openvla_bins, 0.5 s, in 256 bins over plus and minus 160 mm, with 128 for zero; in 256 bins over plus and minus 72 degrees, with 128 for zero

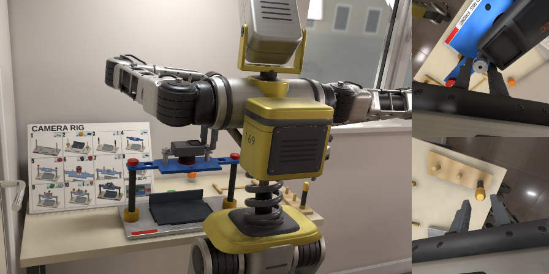R 370 138 1388, -8 95 30, 77 25 -59, 36. L 8 25 1266, -8 95 30, -77 -25 59, 28. Base. Camera 668, 8 -95 -30

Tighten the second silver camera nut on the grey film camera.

128 128 128 128 128 128 83 128 128 128 121 204 152 45 128 128 128
